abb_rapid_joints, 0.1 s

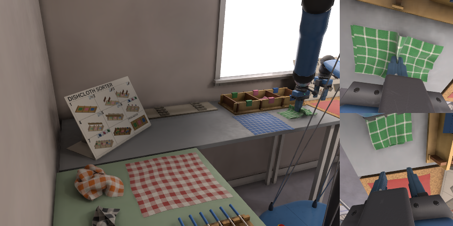R joints 13 -6 108 0 -102 -104, 393 -288 96, 1 0 -100, 100 1 1, 48. L joints -48 20 64 0 -84 48, 397 -136 31, 0 0 -100, 1 -100 0, 3. Torso joints 787. Base. Camera -765 1124 629, 87 -32 -38, -34 -94 0
T_ROB_R: MoveAbsJ [13.2,-5.6,108.3,0.3,-102.2,-103.6], vmax, fine, tool0;
T_ROB_R: g_MoveTo 48.3;
T_ROB_L: MoveAbsJ [-47.9,20.4,63.8,0.2,-84.0,48.2], vmax, fine, tool0;
T_ROB_L: g_MoveTo 3.2;
Set_torso [786.9];
Set_base [0.0,0.0,0.0];

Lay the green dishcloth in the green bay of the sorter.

T_ROB_R: MoveAbsJ [13.2,-5.6,108.2,0.3,-102.2,-103.6], vmax, fine, tool0;
T_ROB_L: MoveAbsJ [-47.8,20.1,66.7,0.2,-86.8,48.1], vmax, fine, tool0;
T_ROB_L: g_MoveTo 0.0;
Set_base [-0.1,-0.2,0.0];
